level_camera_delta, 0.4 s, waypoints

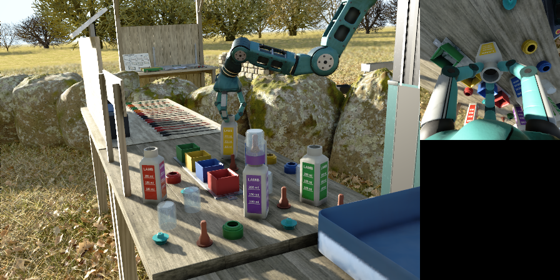R 53 288 1370, 0 100 0, 66 0 -76, 30, tips 0 -22 151, 21 12 152, -21 12 151. Base. Camera 1250, -1 26 97, 100 5 0

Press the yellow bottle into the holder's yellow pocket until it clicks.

R459440469499470500498t500537475i456474459m543475461
